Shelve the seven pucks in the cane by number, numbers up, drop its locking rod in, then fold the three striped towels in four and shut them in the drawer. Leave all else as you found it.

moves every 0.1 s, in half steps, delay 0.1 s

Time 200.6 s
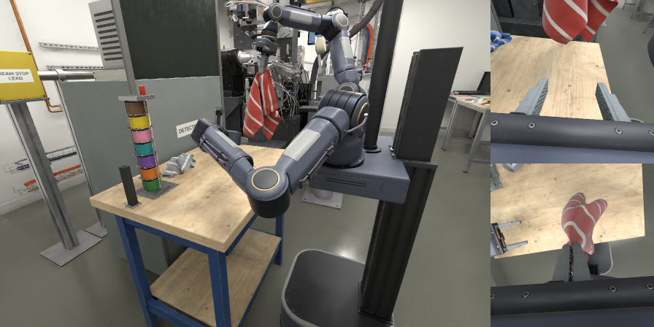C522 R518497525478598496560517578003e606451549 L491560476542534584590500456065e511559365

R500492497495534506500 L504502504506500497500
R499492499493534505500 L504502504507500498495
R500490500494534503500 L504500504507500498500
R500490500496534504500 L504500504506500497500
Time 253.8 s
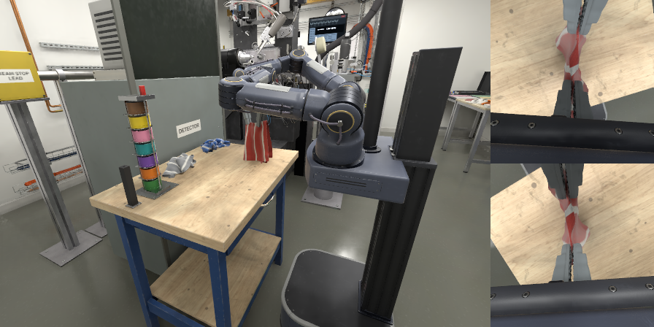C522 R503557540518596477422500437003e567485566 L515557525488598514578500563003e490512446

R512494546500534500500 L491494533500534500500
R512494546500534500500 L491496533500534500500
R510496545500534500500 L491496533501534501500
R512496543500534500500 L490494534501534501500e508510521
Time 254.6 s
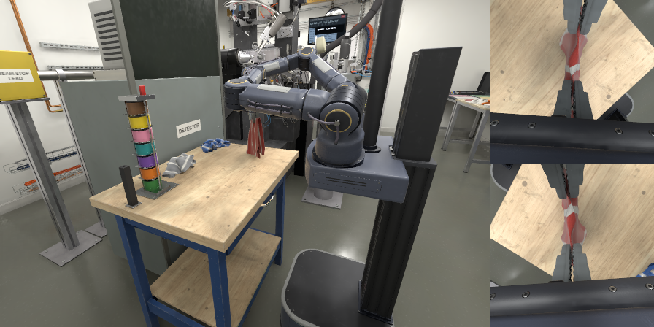C522 R507555560505596472401500483003e580482573 L510555541497598518599500516003e494513455

R513494539500534500500 L490496537501532501500
R512496538500532500500 L490496537500534500500
R514498538500534500500 L490498537500534500500e523508534
R514498538501534501500 L492500539501534501500e526508540
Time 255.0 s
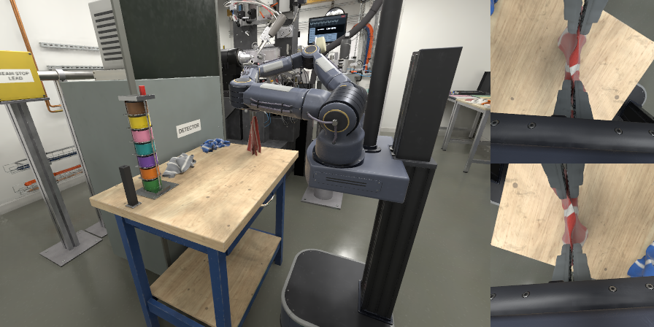C522 R510555569497596470400500508003e586480574 L508555550502598519600500491003e498513462

R516500536501534501500 L492500539501534501500e528504537
R516502533501534501500 L493500537501532501500e533500544
R517506532501532501500 L497506536502530504500
R522518523502526504500 L505518527502526507500
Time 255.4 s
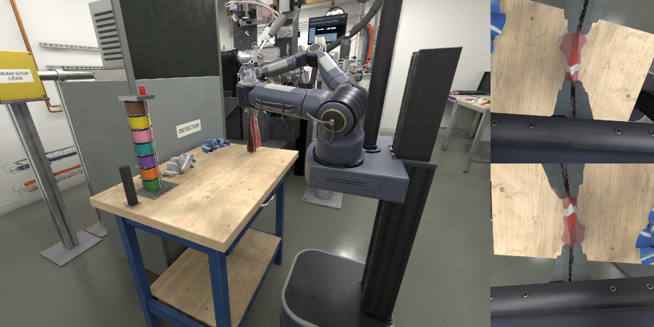C522 R513555577489596473406499534003e592478575 L506555559506598518594500467003e504514470

R527528512503518506500 L514530518503520508500
R530538500505510507500 L521538503503510508500
R529540492505504510500 L526540489503502508500
R532538486505500510500 L529540483505500510500e481526482
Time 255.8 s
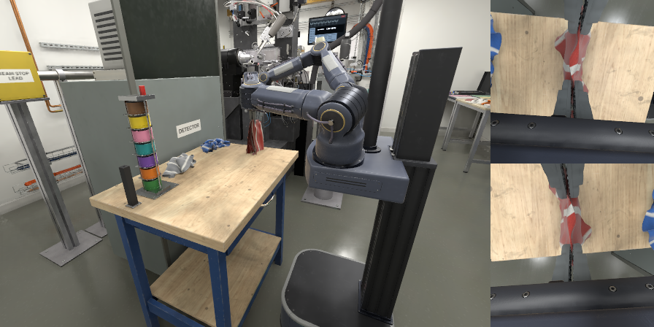C522 R519564579481595477411493544003e600476575 L511564562502598520590507456003e506517473

R535536483505500510500 L533538482506500508500e481528480
R535536483506500511500 L537536480506500508500e484522482
R535534483506500511500 L535534480505500510500e488518486
R537534483505500510500 L536534479505500510500
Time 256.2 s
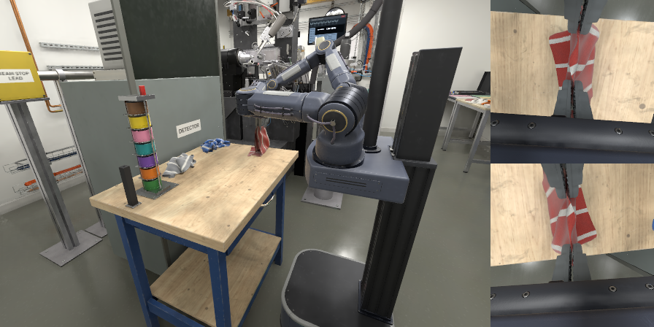C522 R527572576473594480411484544003e607474575 L518572559495597524589515457003e502522469

R536532481505500510500 L536532479505500510500
R536532481507500510500 L535532480503500511500
R539532481507500510500 L536532479503500511500
R539532481505500510500 L537532480506502511500
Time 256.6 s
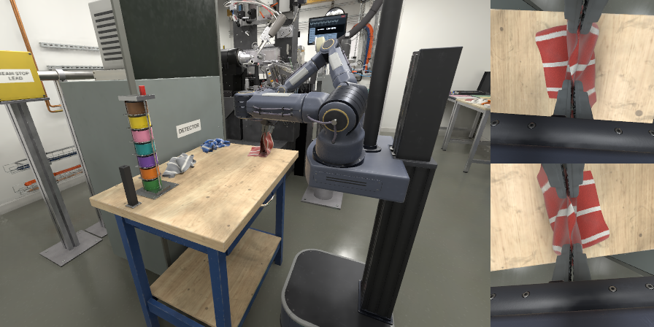C522 R533579573467593484413477543003e611473575 L525579555488596527587523457003e501524467

R537532480505500510500e513504501 L536532479506500511500e500516500
R536532481506500511500e517506502 L536532479505500510500e504518504
R536532481506502511500e519508503 L536532479505500510500e506514508
R539532481505502510500 L537532480503500511500e509512511
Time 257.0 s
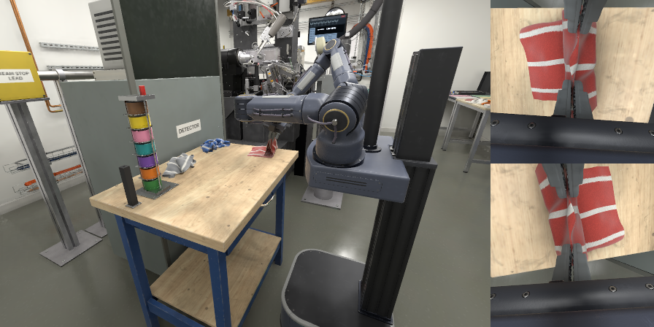C522 R541586569460591487415468542003e616473575 L533586551481593531585531458003e501526467

R537532483505500510500 L535530480505500510500e510512512
R535530483505500510500 L535530480505500510500e512512514
R532526483506500508500 L532528480505500510500e513510515
R529522483505500507500 L529522483503500508500e512508514
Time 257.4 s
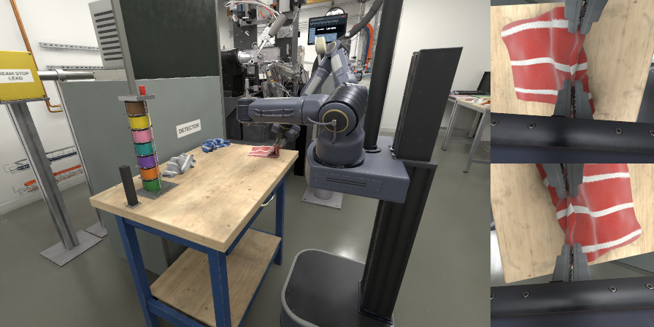C522 R549593565453588490418461541003e618475576 L540593548474590534583539459003e503529470

R526518486505500507500 L525518485502500507500e512508514
R525516488503500506500 L523516486502500507500e512508514
R525512488503500506500e492504506 L523512486503500506500e512510511
R526512486503500506500e490504507 L525512485503500506500e512510511
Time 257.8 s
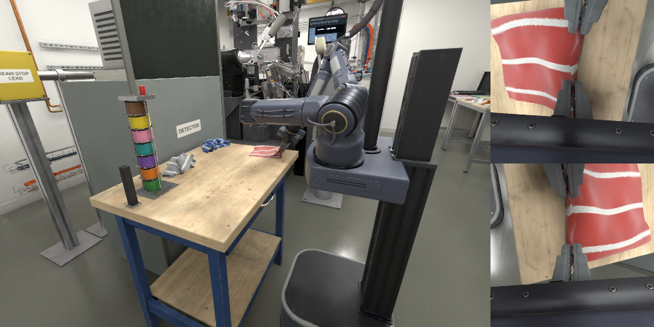C522 R554598562449586492420456540003e617477576 L546597545470588536580544460003e505531473

R525510488504502504500e496508507 L525512485503500506500
R515508492e502508504 L515508489
R507502495500500500500e501502501 L505500494
hold
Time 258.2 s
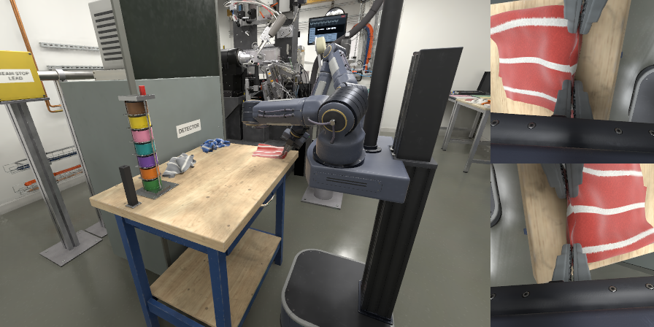C522 R558600560447584494421453539003e616478578 L550600543468587538579547461003e508533475

hold
R501496499501500501519 L500496497500500500519
R501494499 L500494497
hold
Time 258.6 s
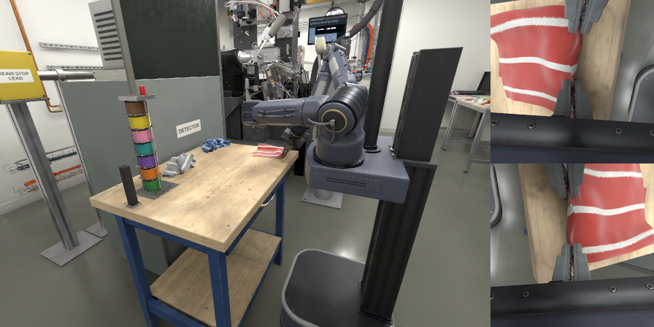C522 R558599560446584494421452539003e617478578 L550599543468587538579546461009e508533475

L503496497
R510496493 L511496494
R519496488 L521496489
R525496485 L525496485
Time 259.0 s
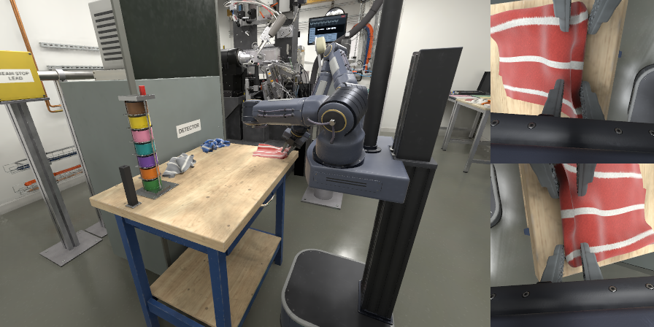C522 R560599560446584494421452539022e617477577 L551599542468587538579546461022e508532475

R525496485 L525498485
R523496486 L525498488
R523492486500500500513 L523494486500500500508e509504508
R514462491 L512474478e499496499
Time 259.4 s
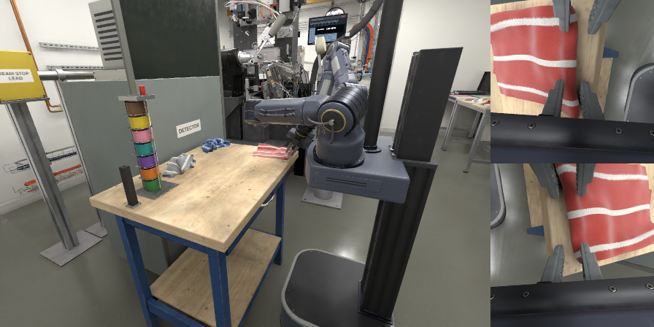C522 R565598557446584494421452539022e620476576 L556598540468587538579547461022e510532477

R501430496499502499519 L497452470500500500516e484476488
R490426496498508496500 L487444467e477468481
R481440497497514494521 L483448465500498500518e476472478
R476456497494522495500 L474454466500494497500e473476467
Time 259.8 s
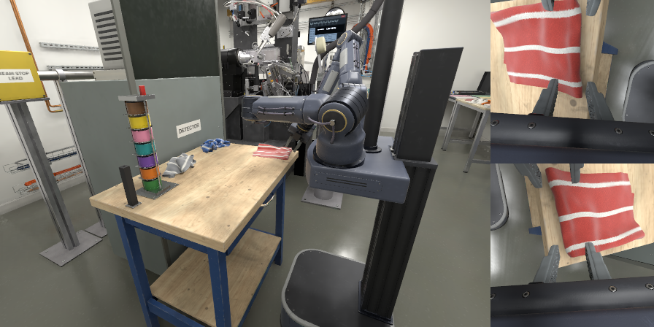C522 R565585557448585495422454542042e629466566 L556589534468587538579547461041e507528475

R477464498493528493503 L467458465501490493500e464484456
R476468497491530492500 L462466462502488489500e460492449
R476468497493532490500e456460457 L456470462504486487500e458496440
R473468497493530490500e468474476 L456474465502488489500e461498439
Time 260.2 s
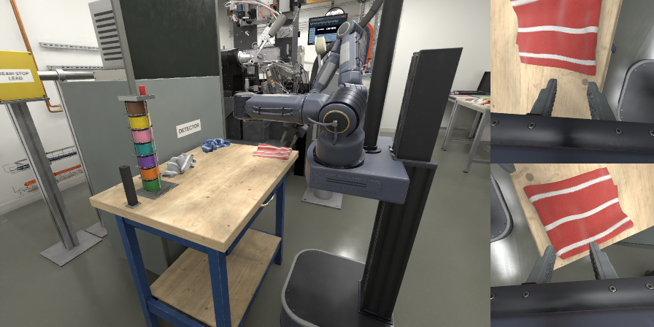C522 R559578557453588501430462561046e624457557 L548581526470588536585542468041e500524466

R472466498493530490504e460466455 L455474464502486489505e463496436
R470466503491538489500e473478462 L456474465502486489500e467498435
R462458497493538490500e467470445 L455474464504486487503e469500431
R472464498493534490500e471474452 L455474464502488489500e472498430
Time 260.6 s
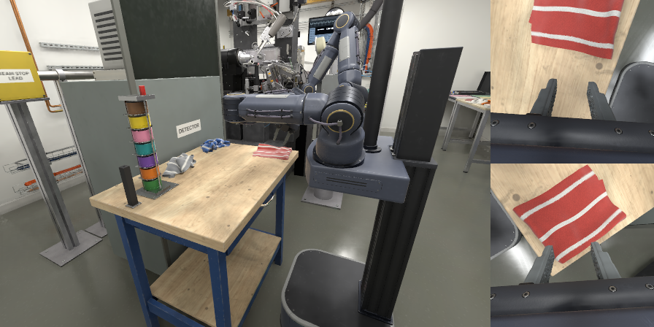C522 R553571557460591505443471577050e617451549 L538575519475590536591534477041e492524452

R467462497491534492505 L455474464502488489500e474500430
R470464494493532490500 L455474464502486489500e480500433
R474468495493530490500 L456474465502486489500e482502431
R473468497493530490500 L456474465504488487500
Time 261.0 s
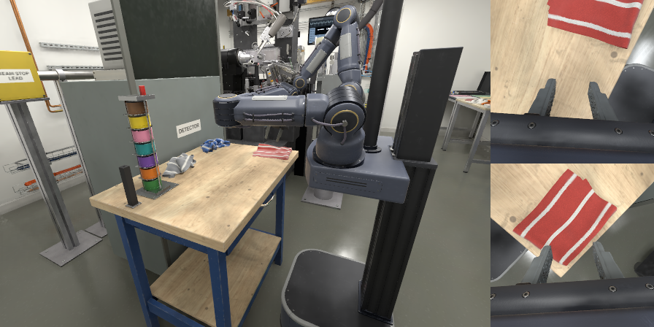C522 R547564556468594509463479590055e613447541 L528569511480592535596526488044e486524436

R473468497493530490504 L456474465504486487500
R472468496493530490500 L453472465502486489500
R473468494491530492500 L455472467502486489503e496502436
R474468495491530492500 L456474465502486489500e499508439
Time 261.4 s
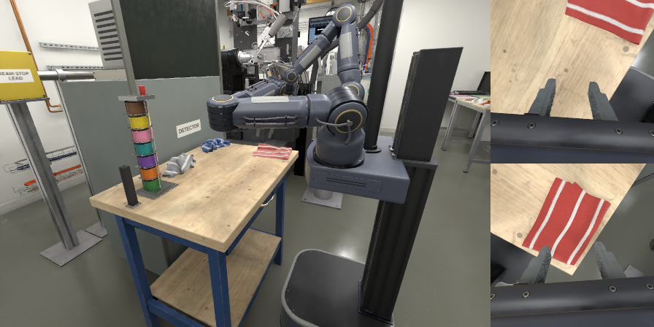C522 R541557556477597509483487598059e611446540 L517564504485592535599517498044e484523421

R474470495493530490504 L456474465502488489500e502506439
R473468494493532490500 L453472465502488489500e503504440
R473466494494532492503 L453474465501486487500e505506445
R474468495493530490500 L456474465501486487500e506504449
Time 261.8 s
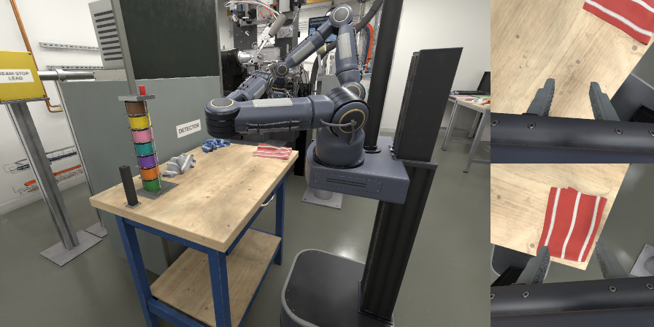C522 R535551555486599508506493600066e607447540 L507558496491593536599507508047e484525407

R476468497491530492500 L456472465502486489500e508504450
R474468495491530492500 L456474465502486489500
R474466495493530490504 L456474465504486487503
R474468495493530490500 L455472467504486487500
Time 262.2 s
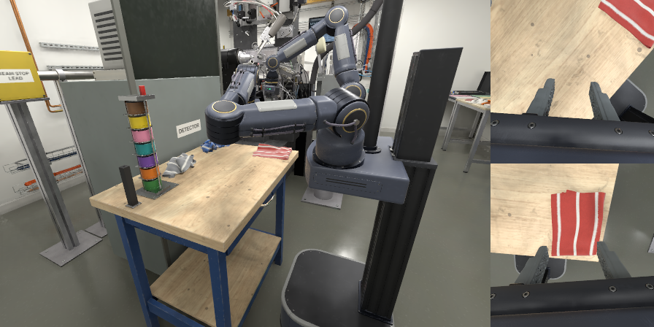C522 R528543554495600504531498595070e600448540 L496552488497593537598496519047e487525395

R474470495493530490500 L456474468502488489500e509502473
R486482498496518496500 L477484481
hold
R503498500500500500500 L501500499500498500500
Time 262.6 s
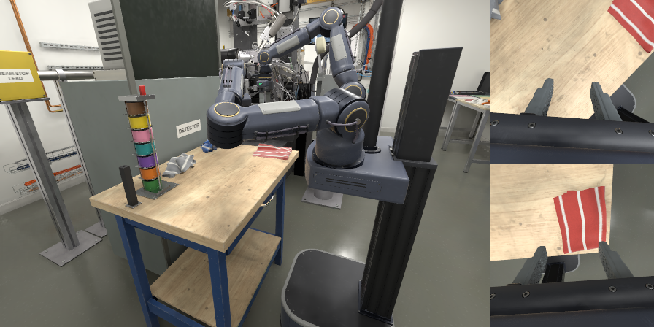C522 R524539554500600500544500590070e595448540 L490548484500592538597490524050e488526390

hold
hold
L503498500
hold
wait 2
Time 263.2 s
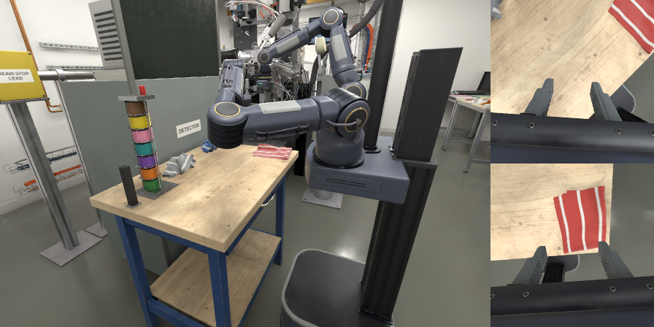C522 R524539554500600500544500590070e595448540 L490548484499592538596490525050e488526390

hold
hold
L503500500
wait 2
L503498500
hold
R497502503501500501504
R474514520503500506500
R448526539505500513503
R434532548506500514500
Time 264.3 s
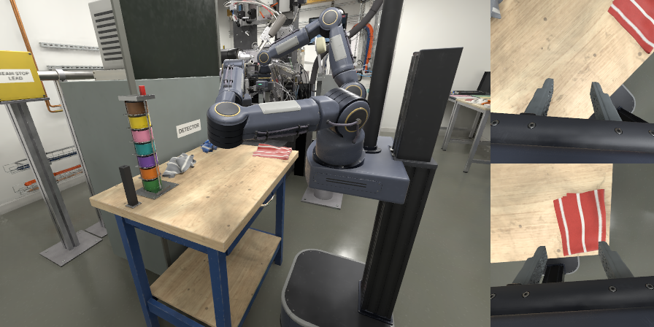C522 R522540555498600501544500590070e593449540 L490548484499592538596490525050e488526390

R434532548508500515500
R435530547508500515500
R437530548508500515500
R435530547508500515503
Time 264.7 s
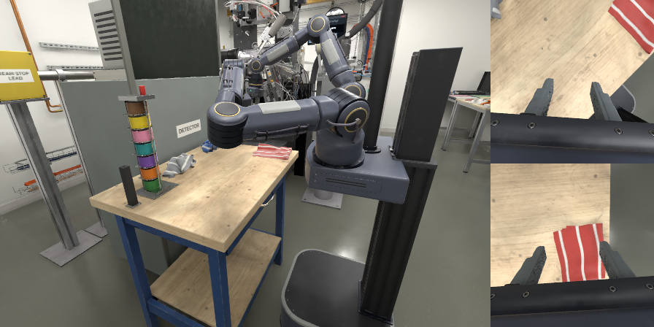C522 R507547566488599506544500590073e583454544 L490548484499592538596490525050e488526390

R434530548508500515504
R434530548508500515500
R435530547506500517506
R435530547506500517500
